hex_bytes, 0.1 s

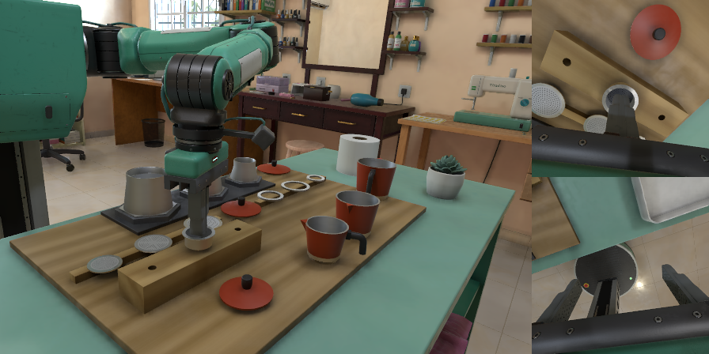R -521 70 497, 0 100 0, -74 0 -67, 110. L -85 248 513, 0 100 0, -28 0 -96, 0. Base. Camera 337, 2 31 95, 100 -6 0

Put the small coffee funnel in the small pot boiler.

80080080080080080000080280180B800800800FF1800800800
